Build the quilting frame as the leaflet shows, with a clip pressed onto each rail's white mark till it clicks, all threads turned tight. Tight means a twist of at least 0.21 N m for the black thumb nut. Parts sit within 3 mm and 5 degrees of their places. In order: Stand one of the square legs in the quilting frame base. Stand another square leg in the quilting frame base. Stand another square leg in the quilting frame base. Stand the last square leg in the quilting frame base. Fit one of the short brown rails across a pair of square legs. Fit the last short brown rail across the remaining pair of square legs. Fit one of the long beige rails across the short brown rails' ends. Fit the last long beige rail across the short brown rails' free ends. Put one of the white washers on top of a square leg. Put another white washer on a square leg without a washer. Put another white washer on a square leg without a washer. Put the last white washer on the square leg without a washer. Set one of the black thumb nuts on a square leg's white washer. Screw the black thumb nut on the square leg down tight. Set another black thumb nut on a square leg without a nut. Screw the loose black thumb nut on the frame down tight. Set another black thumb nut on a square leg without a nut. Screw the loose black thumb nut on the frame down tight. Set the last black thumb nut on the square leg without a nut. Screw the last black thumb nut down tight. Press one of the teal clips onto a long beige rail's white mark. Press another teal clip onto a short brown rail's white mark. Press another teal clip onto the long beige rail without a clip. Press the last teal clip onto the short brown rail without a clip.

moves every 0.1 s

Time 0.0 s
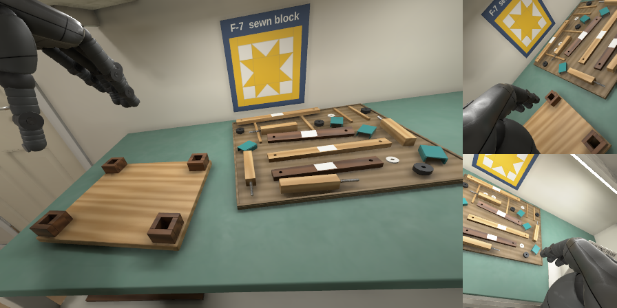C533 R548490268500600500539500592096t515488623i521606624m504606625r487607622l472604602e590490211 L456513302500600500461500408096t515512623i521394624m504394625r487393622l472396602e390519283 E524513

R501499498 L501499499
hold
Li501500500r500511501l500502501
R500499499 Li502500500m501500500r500542494l502524507
L500498498m502500500r502564467l506554496
Li502500500r503552448l507562468
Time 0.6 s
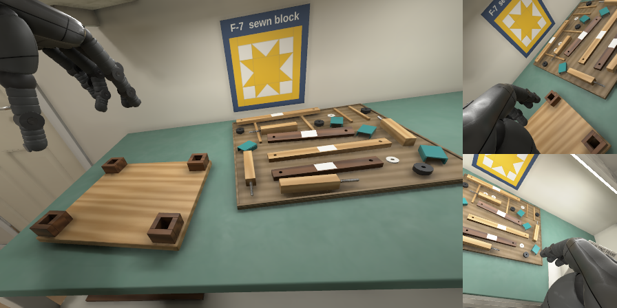C533 R548490268500600500539500592096t515488623i521606624m504606625r487607622l472604602e589490211 L456513302500600500461500408096t515512623i523395624m505394625r488436614l474422609e390519283 E524513

Lr502525456l504539454
Ll502512463
Lr500500495l500499483
Lr500499495l501499494
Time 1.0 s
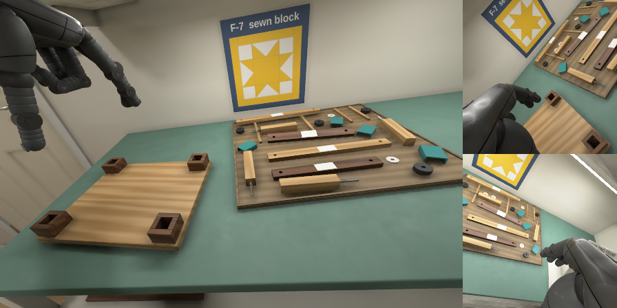C533 R548490268500600500539500592096t515488623i521606624m504606625r487607622l472604602e590490211 L456513302500600500461500408096t515512623i524395624m506394625r490461571l478461563e390519283 E524513

L501500499l500500498
R501500499
Re503498499 Le498499499
hold
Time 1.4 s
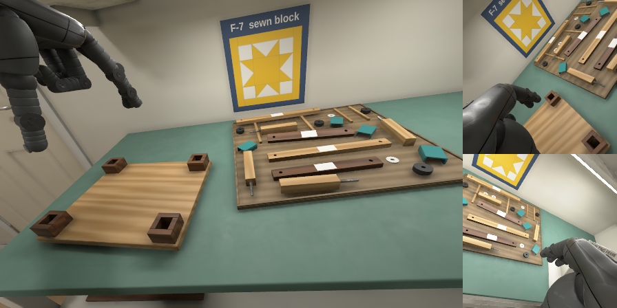C533 R548491269500600500539500592096t515488623i521606624m504606625r487607622l472604602e590491211 L456514303500600500461500408096t515512623i524395624m506394625r490460567l478461560e390519283 E524513

Re504494497 Le495495496
R501501499e505495498 L500501499e494495495
Re506492496 Le493493494
Re506493496 Le493494495
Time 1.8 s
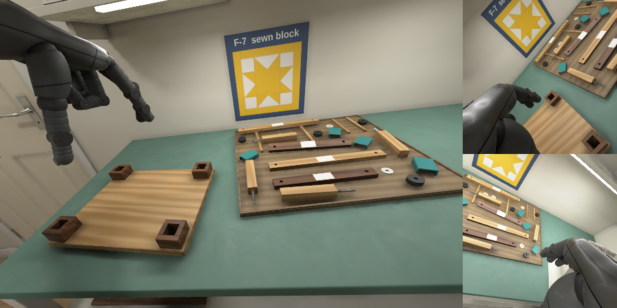C531 R549495271500600500539500592096t515488623i521606624m504606625r487607622l472604602e593493212 L458519306500600500461500408096t515512623i524395624m506394625r490460566l478461560e389522284 E524513

Re506491495 Le493492494
Re506490495 Le492491493
Re506488494 Le491489492
Re506488493 Le491488491
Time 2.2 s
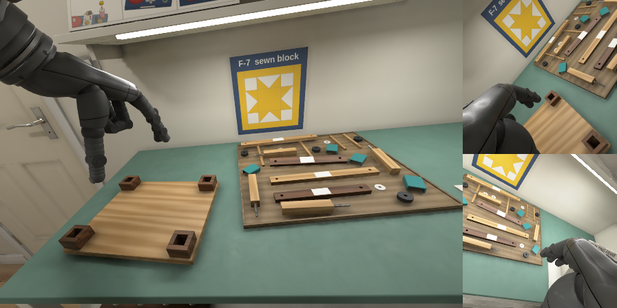C529 R552506277500600500540500592096t515488623i521606624m504606625r487607622l472604602e597499215 L461529312500600500460500408096t515512623i524395624m506394625r490460566l478461560e389528288 E524513

Re506487493 Le491488491
R501501499e506486493 L501500499e491487491
R501500499e506485492 Le491486490
Re505485492 Le490485489
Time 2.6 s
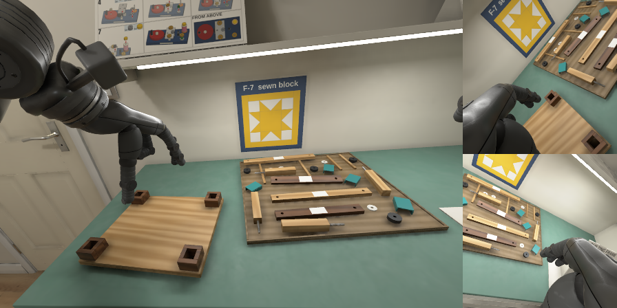C526 R555518284500600500540500591096t515488623i521606624m504606625r487607622l472604602e602505218 L464541319500600500460500408096t515512623i524395624m506394625r490460566l478461560e388535292 E524513

Re504485493 Le491485490
Re504485493 Le491485490
Re504485494 Le492485491
Re504485494 Le492484491
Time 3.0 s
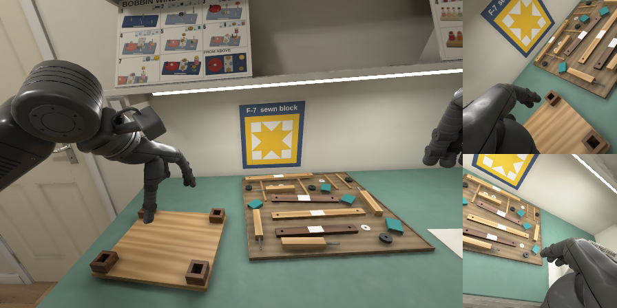C522 R559530290500600500541500591096t515488623i521606624m504606625r487607622l472604602e607510222 L468553326500600500459500409096t515512623i524395624m506394625r490460566l478461560e388541296 E524513

Re503484493 Le492483490
Re503484493 Le493483491
Re503484494 Le494484492
Re503483494 Le494483491
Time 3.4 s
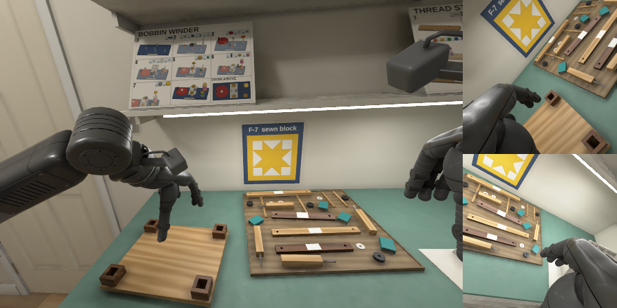C520 R562541297500600500541500591096t515488623i521606624m504606625r487607622l472604602e611516226 L471565333500600500459500409096t515512623i524395624m506394625r490460566l478461560e388546299 E524513

Re502484495 Le494482491
R500499498e502485496 L500499498e495483493
Re502485496 Le495483493
Re502485496 Le496483494
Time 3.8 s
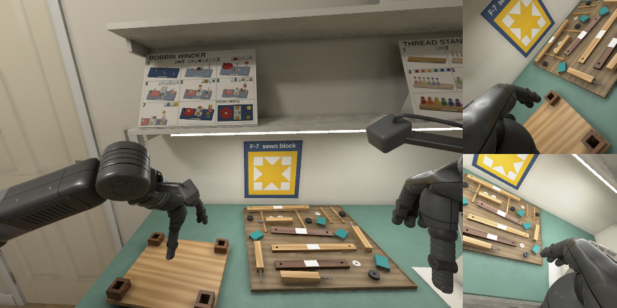C518 R564551301500600500541500591096t515488623i521606624m504606625r487607622l472604602e614519229 L473574338500600500459500409096t515512623i524395624m506394625r490460566l478461560e388548301 E524513

Re502485497 Le496483494
Re502485497 Le496483495
R501499499e502485498 Le497482495
Re502485498 L501498499e497482496
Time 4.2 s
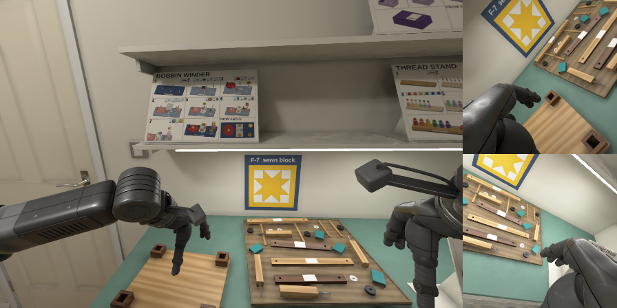C516 R566563306500600500541500591096t515488623i521606624m504606625r487607622l472604602e617524233 L476586343500600500459500409096t515512623i524395624m506394625r490460566l478461560e389553304 E524513

Re501484498 Le497482496
Re501485499 Le498483497
Re502486500 Le498483497
Re502485500 L500499499e498482497
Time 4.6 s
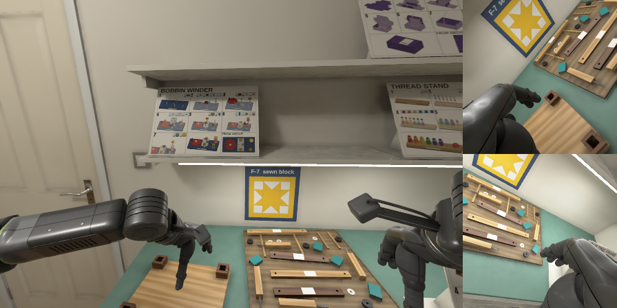C514 R568572309500600500541500591096t515488623i521606624m504606625r487607622l472604602e619528235 L477595346500600500459500409096t515512623i524395624m506394625r490460566l478461560e390555306 E524513

R501499499e501487500 Le498484498
Re501489501 Le499487498
R500499499e501491501 Le499489499
Re501492501 Le500490499
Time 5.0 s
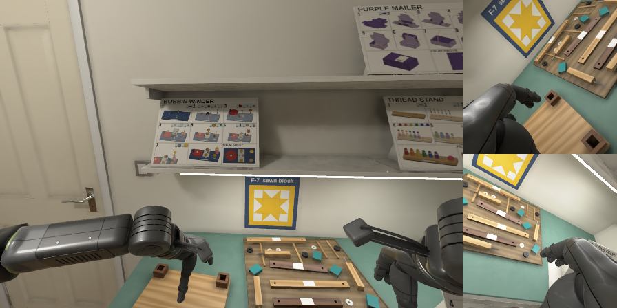C514 R568580311500600500541500591096t515488623i521606624m504606625r487607622l472604602e620531237 L478603348500600500459500409096t515512623i524395624m506394625r490460566l478461560e390557307 E524513

Re501493501 Le500491500
R501498499 L501497499
Re501495500 Le500494500
hold
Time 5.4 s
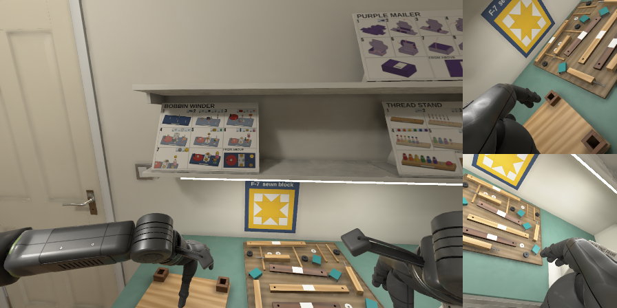C513 R569584312500600500541500591096t515488623i521606624m504606625r487607622l472604602e620532238 L478607348500600500459500409096t515512623i524395624m506394625r490460566l478461560e391558307 E524513

Re500495500 Le500495500
hold
hold
L500499499
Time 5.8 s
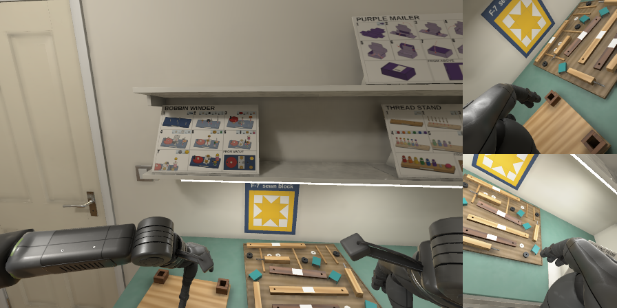C513 R569585312500600500541500591096t515488623i521606624m504606625r487607622l472604602e620533239 L478608348500600500459500409096t515512623i524395624m506394625r490460566l478461560e391558307 E524513

hold
hold
R510498486499501501500 L509491500501499500500
R521498473498501501500 L520485500502497499500
R531503462497502501500 L536488501504496499500
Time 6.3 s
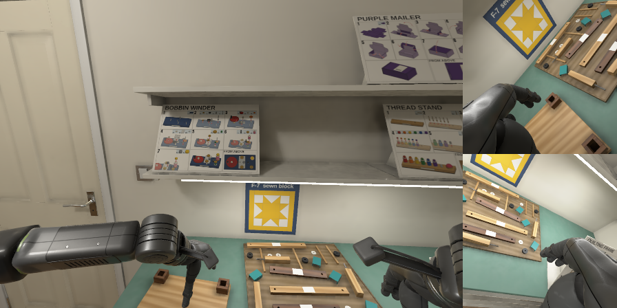C513 R572585307499600499542502591096t515488623i521606624m504606625r487607622l472604602e624534233 L482606349501600501460501408096t515512623i524395624m506394625r490460566l478461560e394557310 E524513

R535509457497503502500 L547496501505494499500
R536513456496504502500 L553504502505493498500e551488536
R535513457495503502500 L552509503505493498500
R534513457494503503500 L547514503506493498500
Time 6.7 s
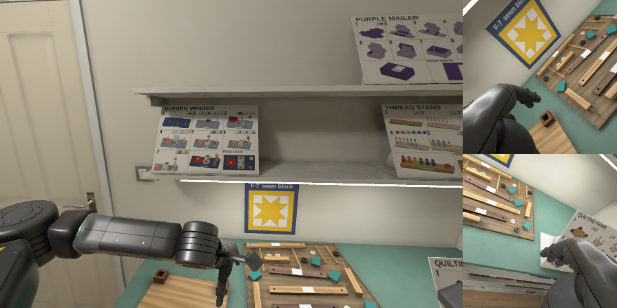C513 R585590290496600494546507589096t515488623i521606624m504606625r487607622l472604602e631543213 L501607350503600508469508405096t515512623i524395624m506394625r490460566l478461560e412553324 E524513

R533514456494504503500 L541518502505494499500
R533515456495504503500 L529520501504496499500
R533516456495504502500 L517519500503497499500
R532518457495504502500 L506512499
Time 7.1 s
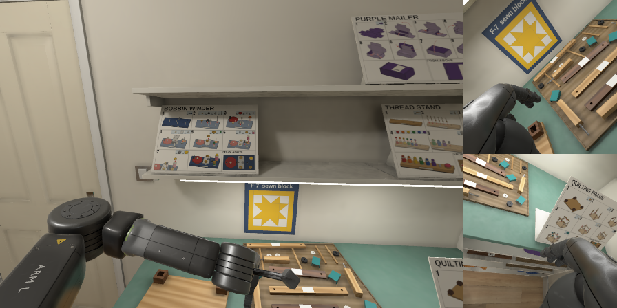C513 R597595274492599488549515586096t515488623i521606624m504606625r487607622l472604602e632556190 L513614351503599513475513404096t515512623i524395624m506394625r490460566l478461560e428556331 E524513

R531520459495503502500 L500504499
R529525462495503502500 L498500500
R527530466495503502500
R520535474496503502500e483522468
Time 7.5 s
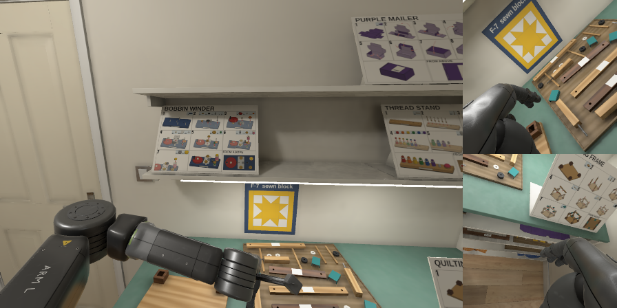C513 R611607256487597481553523582096t515488623i521606624m504606625r487607622l472604602e625568170 L514616351503599514476514404096t515512623i524395624m506394625r490460566l478461560e429557332 E524513

R513534484497502501500e488516479
R505522493
R501508498
hold
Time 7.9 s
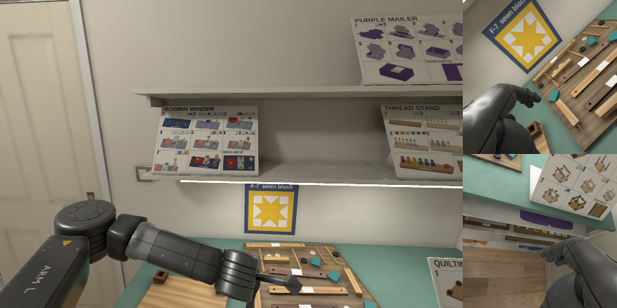C513 R615617251486597479554526580096t515488623i521606624m504606625r487607622l472604602e622573165 L514616351503599514476514404096t515512623i524395624m506394625r490460566l478461560e429557332 E524513

hold
hold
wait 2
R499498501 L498499501
R498498501 L498498501
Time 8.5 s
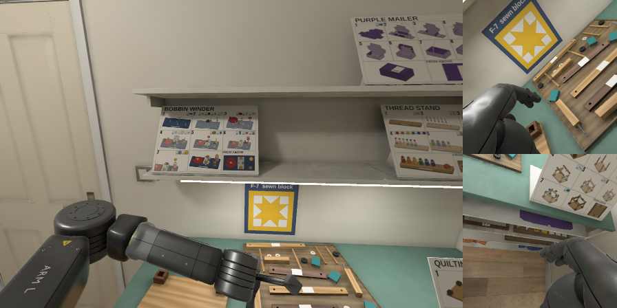C513 R615617251486597479554525580096t515488623i521606624m504606625r487607622l472604602e622573165 L514616351503599514476514404096t515512623i524395624m506394625r490460566l478461560e429557331 E524513

hold
hold
hold
B502498498
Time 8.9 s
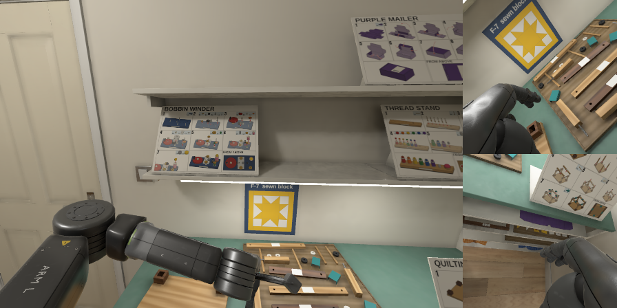C513 R615616252486597479554525580096t515488623i521606624m504606625r487607622l472604602e622573165 L514616351503599514476514404096t515512623i524395624m506394625r490460566l478461560e429557331 E524513

B509491493
B519481486
B528470479
B536462474
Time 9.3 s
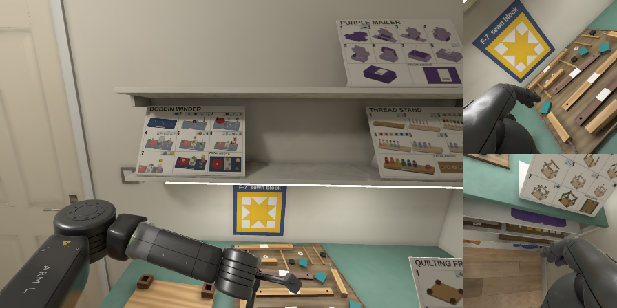C513 R616616252486597479554525580096t515488623i521606624m504606625r487607622l472604602e623573166 L515616352504599514476515404096t515512623i524395624m506394625r490460566l478461560e428557330 E524513

B541456470
R503500500500500501500 B544453467
B544453466
B542456468
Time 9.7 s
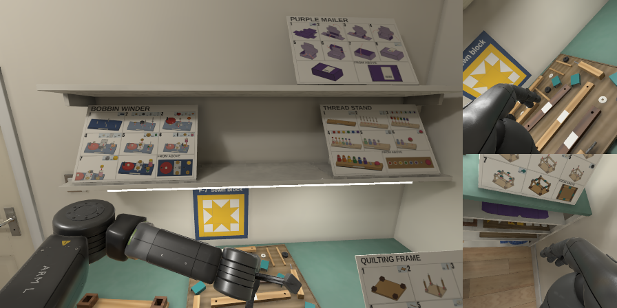C513 R615616251485597479554526580096t515488623i521606624m504606625r487607622l472604602e621573164 L514616351503599514476514404096t515512623i524395624m506394625r490460566l478461560e428557331 E524513

B537460472
B530468477
B522476483
R496498499 B512487490
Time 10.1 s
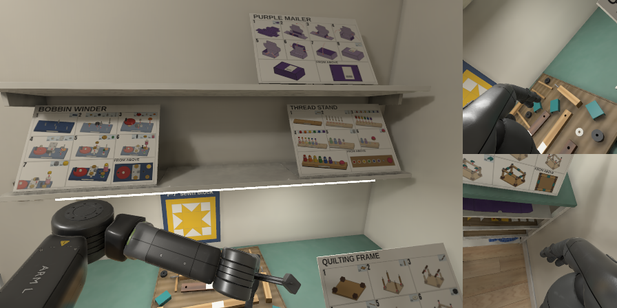C513 R614617251485597479554526580096t515488623i521606624m504606625r487607622l472604602e619573164 L513616351503599514476514404096t515512623i524395624m506394625r490460566l478461560e425557330 E524513

hold
B501500500
B501500500
B502498499
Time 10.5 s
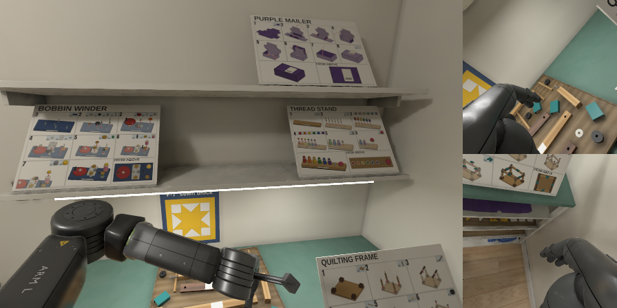C513 R615616252486597479554525580096t515488623i521606624m504606625r487607622l472604602e624573165 L514616352504599514476515404096t515512623i524395624m506394625r490460566l478461560e429557332 E524513

B503497497
B504496497
B505495497
B505494497
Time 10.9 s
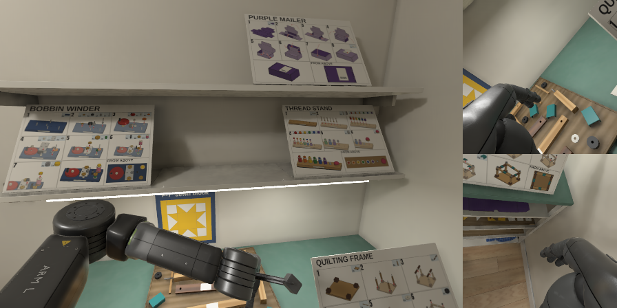C513 R615616252485597479554526580096t515488623i521606624m504606625r487607622l472604602e622573165 L514616351503599514476514404096t515512623i524395624m506394625r490460566l478461560e428557331 E524513

B505494496
B506494495
L499500500 B507494495
B507493495
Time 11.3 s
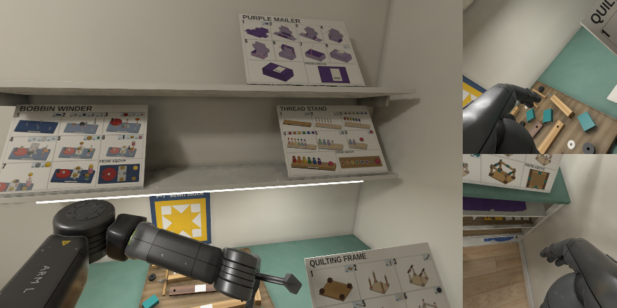C513 R615616252485597479554526580096t515488623i521606624m504606625r487607622l472604602e622573165 L514616351503599514476514404096t515512623i524395624m506394625r490460566l478461560e428557331 E524513

B507493495
B508492494
B508492494
B508492494
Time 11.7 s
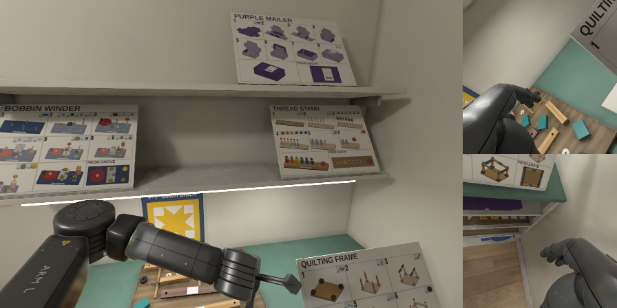C513 R615616252485597479554526580096t515488623i521606624m504606625r487607622l472604602e622573165 L514616351503599514476514404096t515512623i524395624m506394625r490460566l478461560e429557331 E524513

B508492494
B508492494
B508492494
B507492495
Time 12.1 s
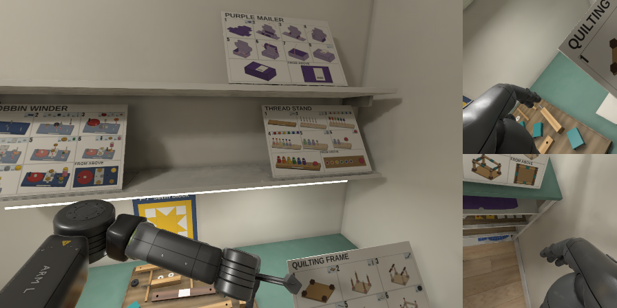C513 R615616252485597479554526580096t515488623i521606624m504606625r487607622l472604602e622573165 L514616351503599514476514404096t515512623i524395624m506394625r490460566l478461560e429557331 E524513

B507492495
B507493495
B507493495
B506494495
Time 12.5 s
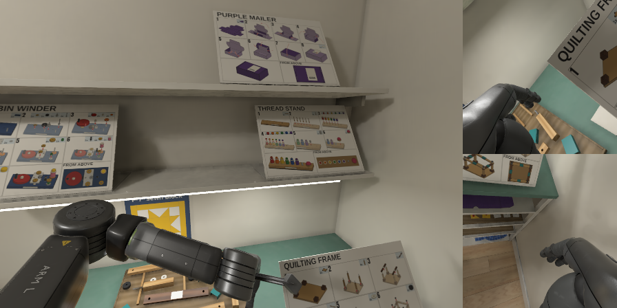C513 R615616252485597479554526580096t515488623i521606624m504606625r487607622l472604602e622573165 L514616351503599514476514404096t515512623i524395624m506394625r490460566l478461560e429557332 E524513

B506494496
B505495496
B505495497
B504496497
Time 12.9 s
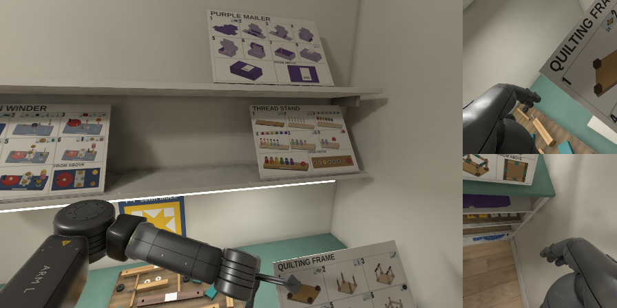C513 R615616252485597479554526580096t515488623i521606624m504606625r487607622l472604602e622573165 L514616351503599514476514404096t515512623i524395624m506394625r490460566l478461560e428557331 E524513

B503497498
B502498498
hold
hold
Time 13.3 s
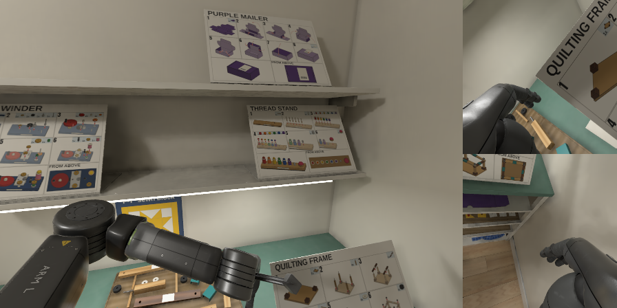C513 R615616252485597479554526580096t515488623i521606624m504606625r487607622l472604602e622573165 L514616351503599514476514404096t515512623i524395624m506394625r490460566l478461560e428557331 E524513

B500500500
B501499499
hold
hold
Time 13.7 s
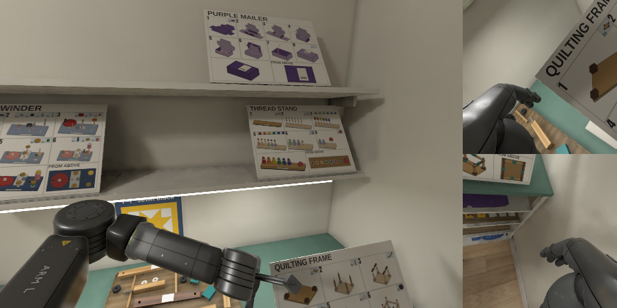C513 R615616252485597479554526580096t515488623i521606624m504606625r487607622l472604602e622573165 L514616351503599514476514404096t515512623i524395624m506394625r490460566l478461560e429557331 E524513

B501499500
B501498499
B502498499
B502498498
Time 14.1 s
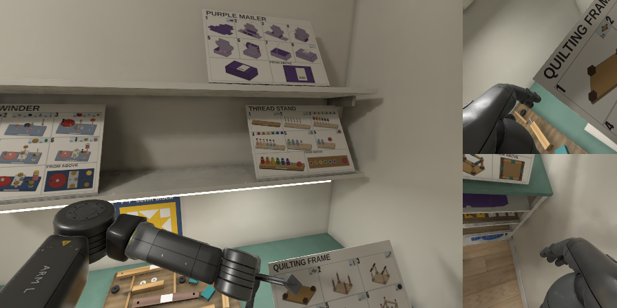C513 R615616252485597479554526580096t515488623i521606624m504606625r487607622l472604602e622573165 L514616351503599514476514404096t515512623i524395624m506394625r490460566l478461560e429557331 E524513

B502498498
B502498498
B503498499
B503497498
